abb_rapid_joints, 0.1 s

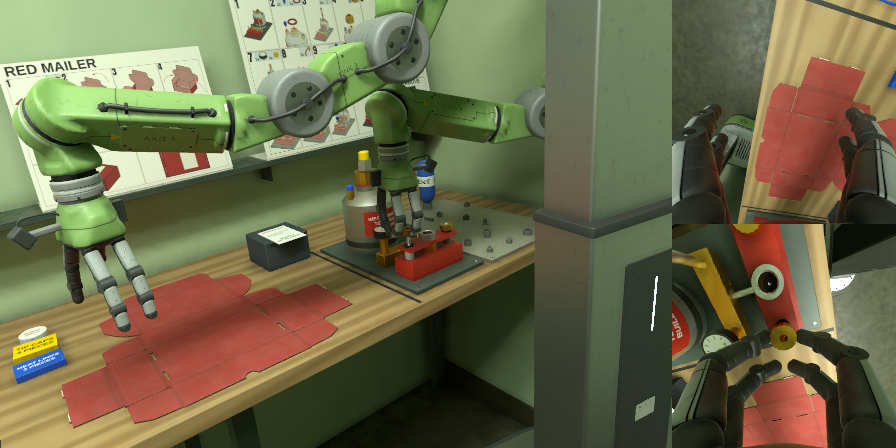R joints -72 6 25 76 129 135 26, 217 222 109, 0 0 -100, -100 8 0, 23, tips 19 -20 146, 18 19 146, -18 11 144, -18 -11 143. L joints 91 34 25 43 135 127 -113, 73 764 179, 0 0 -100, 92 40 0, 126, tips 18 74 147, 18 -74 147, -18 -74 147, -18 74 147. Torso joints 823. Base. Camera -633 701 458, 88 -35 -31, -41 -91 -12
T_ROB_R: MoveAbsJ [-71.9,5.8,25.3,75.7,129.4,135.2,25.7], vmax, fine, tool0;
T_ROB_R: g_MoveTo 23.0;
T_ROB_R: Set_thumb [18.8,-19.5,146.3];
T_ROB_R: Set_index [18.4,19.5,146.1];
T_ROB_R: Set_middle [-18.4,11.2,143.6];
T_ROB_R: Set_ring [-18.4,-10.7,143.4];
T_ROB_L: MoveAbsJ [90.8,34.2,24.8,42.7,134.9,127.0,-112.6], vmax, fine, tool0;
T_ROB_L: g_MoveTo 126.1;
T_ROB_L: Set_thumb [18.4,74.0,146.6];
T_ROB_L: Set_index [18.4,-74.1,146.5];
T_ROB_L: Set_middle [-18.4,-74.1,146.5];
T_ROB_L: Set_ring [-18.4,74.1,146.5];
Set_torso [822.9];
Set_base [0.0,0.0,0.0];

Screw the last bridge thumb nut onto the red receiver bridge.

T_ROB_R: MoveAbsJ [-71.9,6.0,24.3,75.5,130.4,133.7,26.6], vmax, fine, tool0;
T_ROB_R: g_MoveTo 7.6;
T_ROB_R: Set_thumb [18.8,-13.0,144.2];
T_ROB_R: Set_index [18.4,10.4,143.0];
T_ROB_R: Set_middle [-18.4,11.6,143.7];
T_ROB_R: Set_ring [-18.4,-10.5,143.5];
